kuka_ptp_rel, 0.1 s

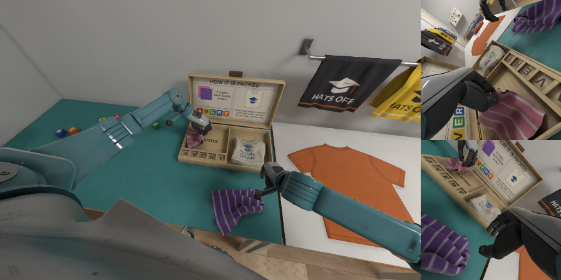R joints 57 29 -87 112 20 -72 69, 419 -42 892, 0 0 -100, 94 34 0, 37, tips 15 21 125, 21 73 125, 4 73 125. L joints 48 34 -38 55 83 -66 -80, 560 291 865, 14 3 -99, -28 96 -1, 0, tips 17 -43 122, 22 -57 125, 5 -57 124. Torso joints 382. Base. Head 25 51. Camera 114 33 1433, 57 27 -77, 43 -90 0

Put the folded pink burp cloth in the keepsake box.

R: GRIP(36.3)
L: PTP_REL {A1 0.10, A2 -0.83, A3 -0.18, A4 -0.92, A5 -0.28, A6 0.50, A7 -0.30}
